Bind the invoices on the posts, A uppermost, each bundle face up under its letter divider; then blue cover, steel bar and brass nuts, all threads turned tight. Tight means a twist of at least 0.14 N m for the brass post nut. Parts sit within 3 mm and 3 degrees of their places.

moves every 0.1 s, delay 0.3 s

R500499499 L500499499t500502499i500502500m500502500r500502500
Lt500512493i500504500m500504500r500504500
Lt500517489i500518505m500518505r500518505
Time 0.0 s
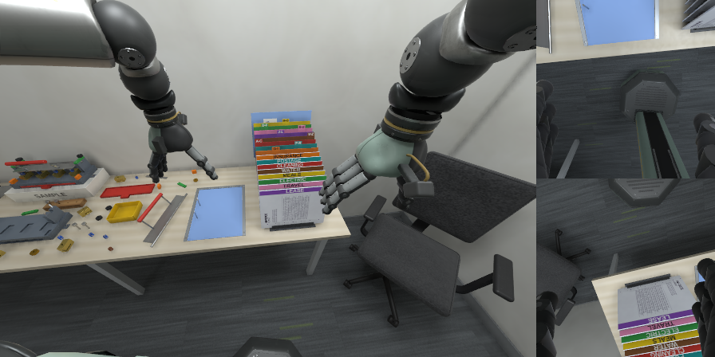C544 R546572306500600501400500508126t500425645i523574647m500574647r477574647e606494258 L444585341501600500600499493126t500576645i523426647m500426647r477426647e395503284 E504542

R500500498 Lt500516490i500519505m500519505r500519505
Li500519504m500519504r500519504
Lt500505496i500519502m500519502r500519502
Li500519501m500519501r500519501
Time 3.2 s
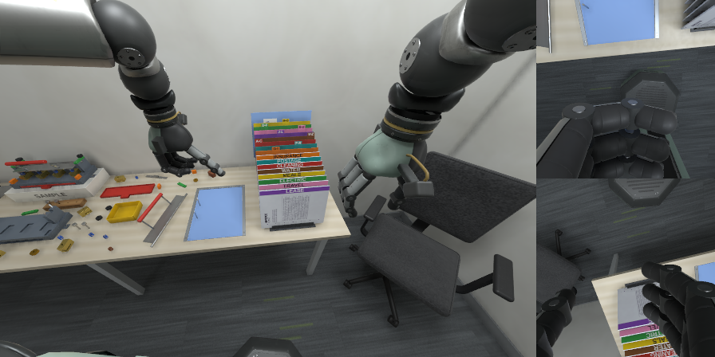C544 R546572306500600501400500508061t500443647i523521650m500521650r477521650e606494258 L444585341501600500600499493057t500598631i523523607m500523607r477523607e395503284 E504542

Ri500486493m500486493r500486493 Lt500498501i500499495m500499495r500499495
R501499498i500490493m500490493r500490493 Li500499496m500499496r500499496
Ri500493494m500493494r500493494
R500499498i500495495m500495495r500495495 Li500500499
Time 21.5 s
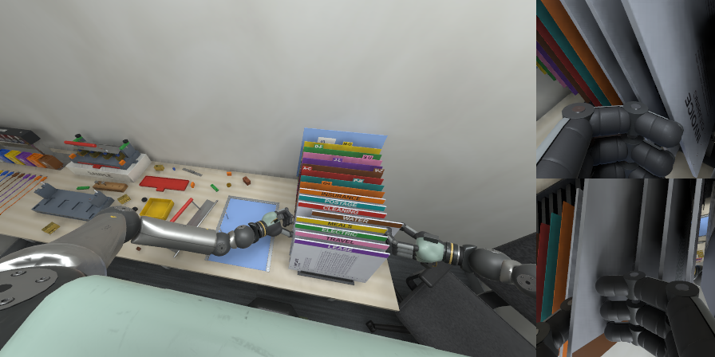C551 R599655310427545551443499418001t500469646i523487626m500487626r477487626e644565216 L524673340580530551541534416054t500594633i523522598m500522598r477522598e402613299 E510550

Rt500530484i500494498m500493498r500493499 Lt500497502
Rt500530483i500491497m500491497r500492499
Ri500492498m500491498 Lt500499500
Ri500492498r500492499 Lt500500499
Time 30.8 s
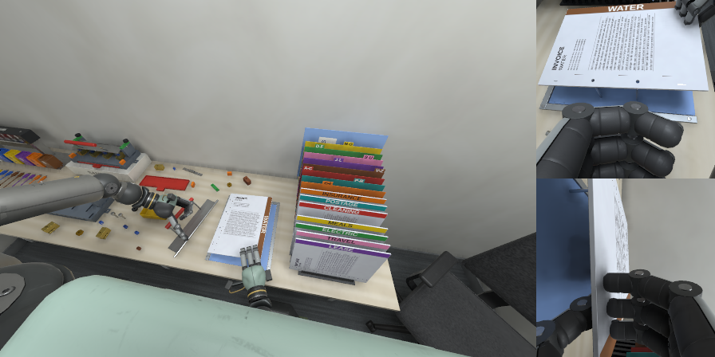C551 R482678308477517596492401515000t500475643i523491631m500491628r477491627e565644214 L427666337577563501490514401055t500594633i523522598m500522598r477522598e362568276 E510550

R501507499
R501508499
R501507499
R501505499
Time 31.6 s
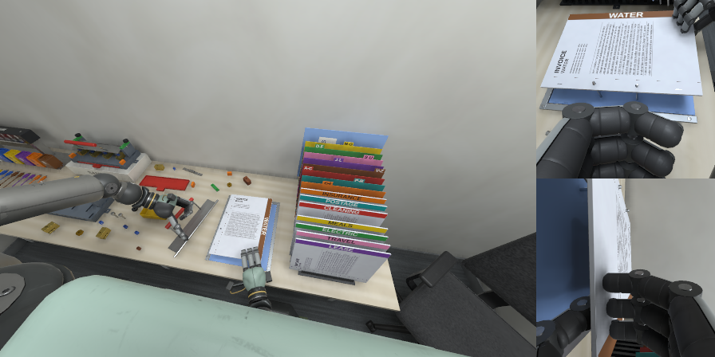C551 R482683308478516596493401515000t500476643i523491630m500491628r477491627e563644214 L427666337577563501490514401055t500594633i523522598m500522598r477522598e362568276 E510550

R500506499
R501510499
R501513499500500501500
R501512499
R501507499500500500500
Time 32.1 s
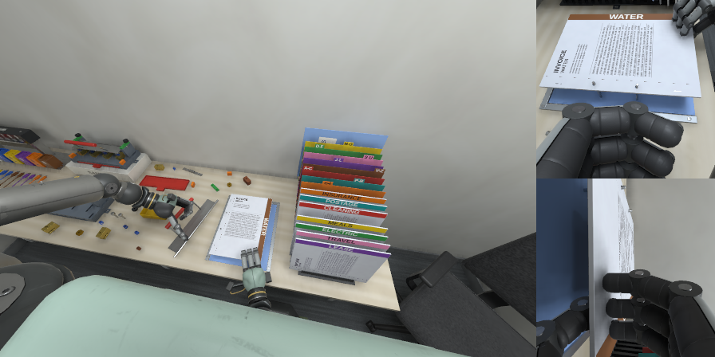C551 R482685308478516596493401515000t500476643i523491630m500491628r477491627e562644214 L427666337577563501490514401055t500594633i523522598m500522598r477522598e362568276 E510550

R501503499
hold
hold
hold
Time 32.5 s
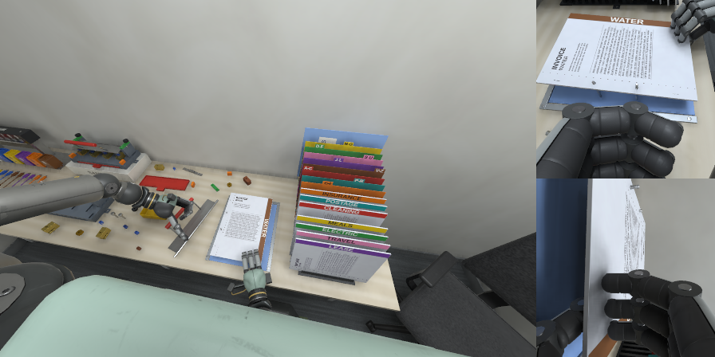C551 R482690308477517596494401516000t500476643i523491630m500490628r477490627e560644214 L427666337577563501490514401055t500594633i523522598m500522598r477522598e362568276 E510550

R501499499500500500500t500517494i500498498m500498499r500498500
Rt500499500i500499500m500499500r500499500
Ri500501500m500501500r500501500
hold
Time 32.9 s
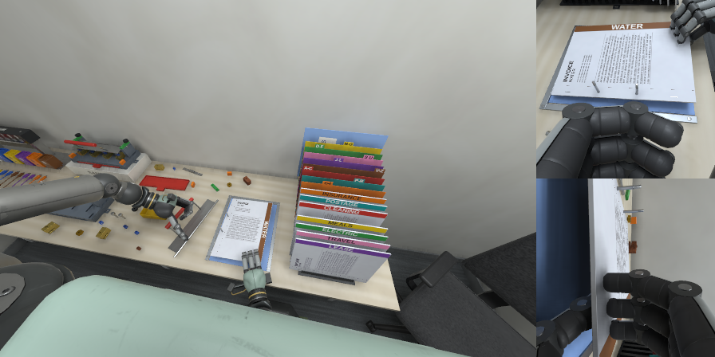C551 R482690308478517596493402516000t500475643i523491631m500491628r477491627e560644214 L427666337577563501490514401055t500594633i523522598m500522598r477522598e362568276 E510550

Rt500500499i500501500m500501500
Ri500503502m500503502r500503502
Rt500499501i500512508m500511508r500512509
Rt500499501i500510507
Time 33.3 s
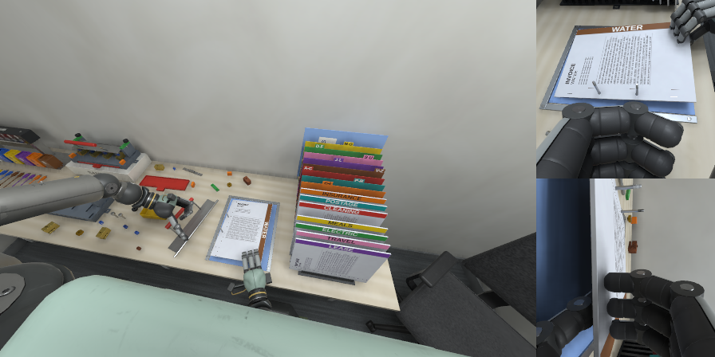C551 R482690308478517596493402516002t500473643i523492631m500492629r477492627e560644214 L427666337577563501490514401055t500594633i523522598m500522598r477522598e362568276 E510550

R500499497i500507504r500508506
R500499494
R499499488e499499497
R498498480t500502499e498499493
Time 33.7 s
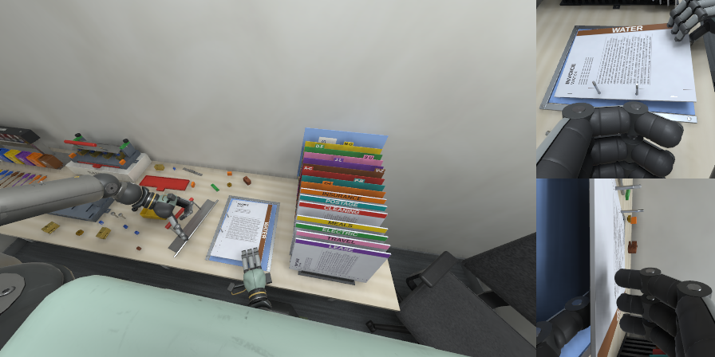C551 R482690308478517596493402516013t500470644i523501638m500501636r477502635e560644214 L427666337577563501490514401055t500594633i523522598m500522598r477522598e362568276 E510550

R500497475501500499500e502499489
R505494474501498498500t500503499e511498488
R516489475503496495500e527497490
R530484478505493491500 L502498499
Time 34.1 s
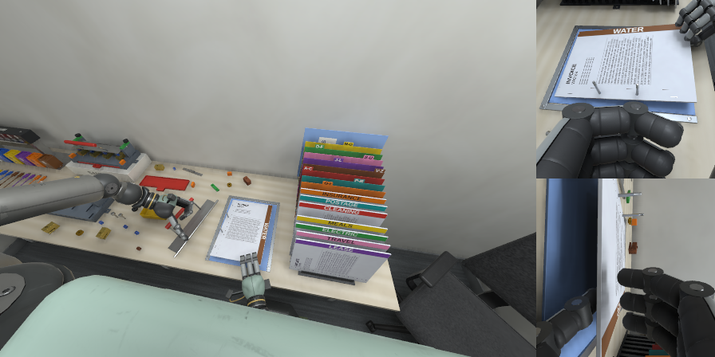C551 R481690302478517596493402516015t500470644i523503638m500503637r477503636e560644212 L427666337577563501490514401055t500594633i523522598m500522598r477522598e362568276 E510550

R539480481506491488500i500504502m500504502r500504502 L509495497501499499500
R544478482506490487500t500500501i500513506m500513507r500512507 L518490494502498498500
R546479483507490487500i500516507m500516508r500515508 L527485490502496497500
R547480484507490487500t500500501i500515505m500514506r500514506 L536480488502495495500
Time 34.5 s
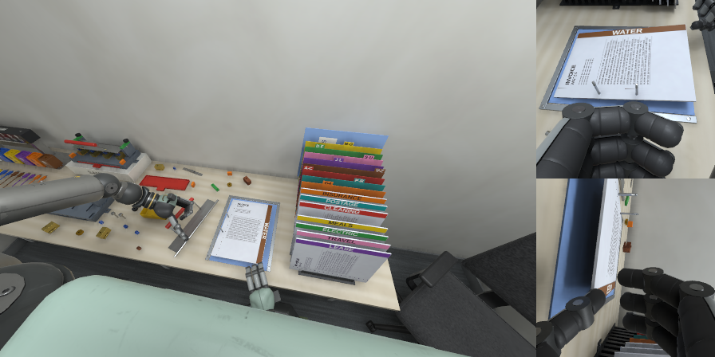C551 R490684292472515595482402510013t500472644i523503638m500503637r477503636e572642208 L427665337578563501490514401055t500594633i523522598m500522598r477522598e362568276 E510550

R547483486507490487500t500501501i500510503m500510504r500510504e558468508 L542480489503495495500
R550486489507490487500t500502500i500506502e555464510 L544481495503495495500
R552489490507490487500t500503500r500504501 L543486505503495495500
R552490490507490487500i500502501m500502501r500502501 L541493518503495495500e508509521
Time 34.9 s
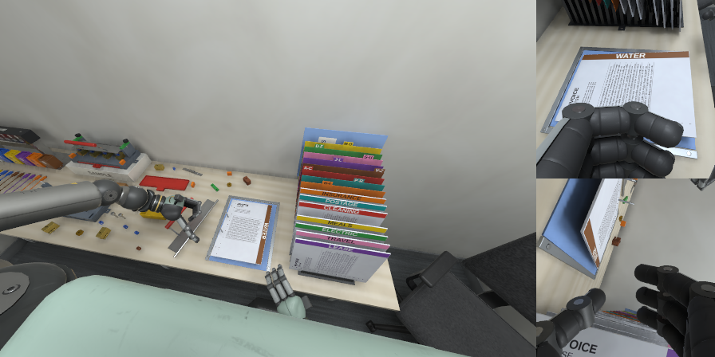C551 R509675285460514591461408497029t500472644i523519645m500519645r477518644e600633208 L440658333581559507497517402055t500594633i523522598m500522598r477522598e360566272 E510550

R552490491506490488500 L540498527502495496500
R551491491506490488500m500501500 L538501533502496497500
R552490490507490487500 L539503533502496496500
R551490490507490488500 L538503533502496496500
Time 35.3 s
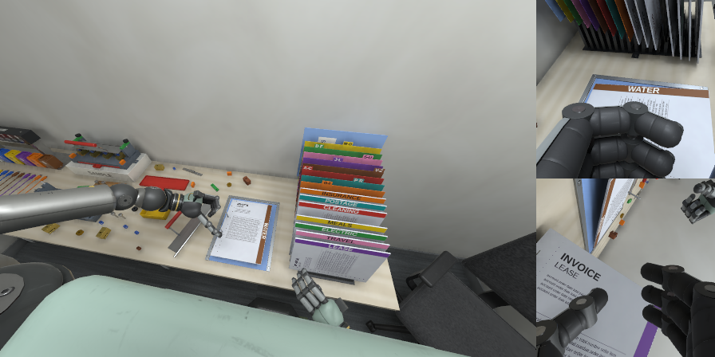C551 R531670281449514585445418481032t500474645i523523647m500523647r477523646e623615211 L458654338584552516505521402055t500594633i523522598m500522598r477522598e361568275 E510550

R551490491506490488500 L537502534503496497500
R551490491506491487500 L537502534503496497500
R551490492507491487500 L538502534502496496500
R551492494507490487500 L538503535502496496500e531517528
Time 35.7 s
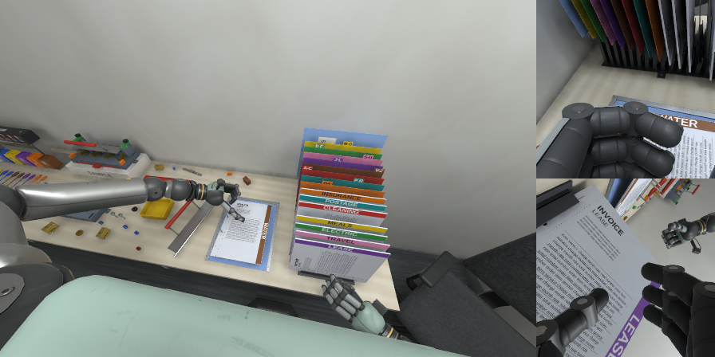C551 R554666276440518578435433465032t500474645i523524647m500524647r477524647e637592210 L475655353585547522512523403055t500594633i523522598m500522598r477522598e369575289 E510550

R551494498506490487500 L537503535502496497500e533516527
R552495504506490487500 L538502535503495497500e535517524
R551496508507490487500 L537503532503495497500
R551497510507490487500 L537503530502496496500
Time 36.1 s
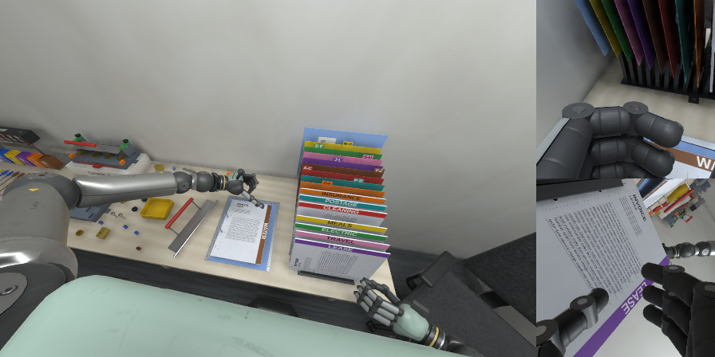C551 R576663273433524570429450449032t500475645i523524647m500524647r477524647e642573209 L492656369587542528518525405055t500594633i523522598m500522598r477522598e382584302 E510550

R548498513506490487500 L534504523502496496500
R544497516506490488500 L530506512502496497500
R537494523505492489500 L523507504502496498500
R526491532504494491500 L515504500502497498500
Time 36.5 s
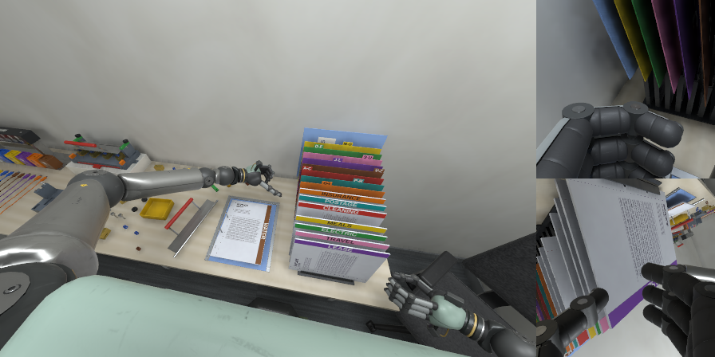C551 R599662277428531562430470435032t500475645i523524647m500524647r477524647e643563209 L509658384587536534525527407055t500594633i523522598m500522598r477522598e397592311 E510550

R515489541503495493500 L507502498
R509487547503496494500
R507487549502496494500
R507487550502497495500
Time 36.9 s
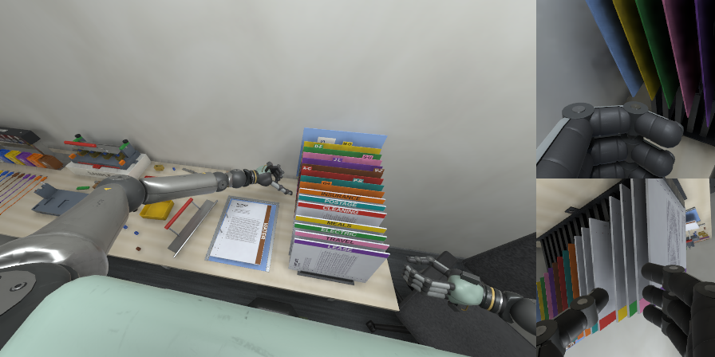C551 R613659289426538556435485425032t500475645i523524647m500524647r477524647e643561210 L518660386586532539530528409055t500594633i523522598m500522598r477522598e406598313 E510550

R507487549502497495500 L499499498
R507487549502496495500
R506486550502497495500
R503487549501498496500e496515539
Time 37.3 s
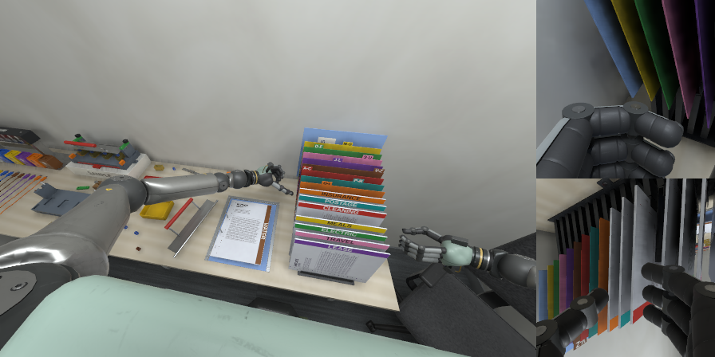C551 R618654311426541554439493421032t500475645i523524647m500524647r477524647e644566215 L518661386586532539531528409055t500594633i523522598m500522598r477522598e407599313 E510550

R499487547500498497500
R497486546500499498500
R496488538
R496491526
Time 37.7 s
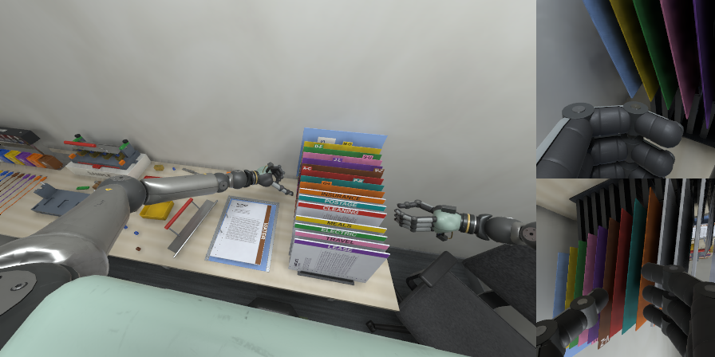C551 R620648333426544551442499418032t500475645i523524647m500524647r477524647e642575228 L518661386586532539531528409055t500594633i523522598m500522598r477522598e407599312 E510550

R497495513
R498497504
hold
hold
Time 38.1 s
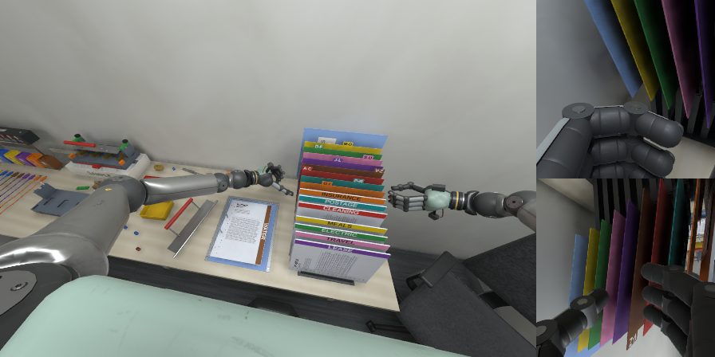C551 R619644348426545551443499418032t500475645i523524647m500524647r477524647e640578243 L518661385586532539531528409055t500594633i523522598m500522598r477522598e407599312 E510550

R499499499
hold
R498499499
R497499499 L497499500
hold
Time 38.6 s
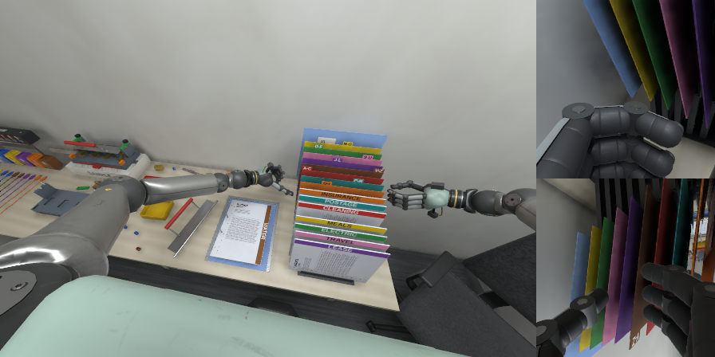C551 R619644348427545551443499418032t500475645i523524647m500524647r477524647e639578244 L518661385586532539531528409055t500594633i523522598m500522598r477522598e406599312 E510550

hold
hold
Rt500483500i500489499m500489499r500489499
Ri500483494m500483494r500483494
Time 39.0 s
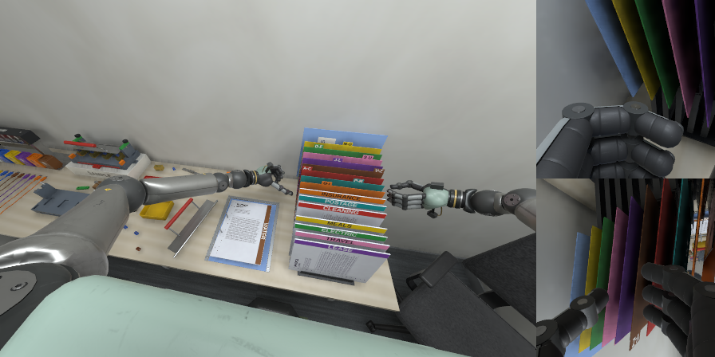C551 R619644349427545551443499418032t500475645i523524647m500524647r477524647e639578244 L518661386586532539531528409055t500594633i523522598m500522598r477522598e406599312 E510550

Ri500483494m500483494r500483494
Ri500484493m500484493r500484493
Ri500485492m500485492r500485492
Ri500485491m500485491r500485491
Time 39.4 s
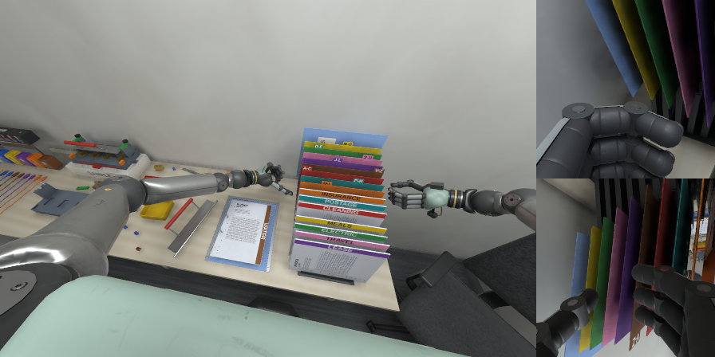C551 R619644349427545551443499418032t500462645i523512644m500512643r477512644e639578244 L518661386586532539531528409055t500594633i523522598m500522598r477522598e406599312 E510550

Ri500488491m500488491r500488491
Ri500492492m500491492r500492492
Ri500495493m500495493r500495493
Ri500497496m500497496r500497496
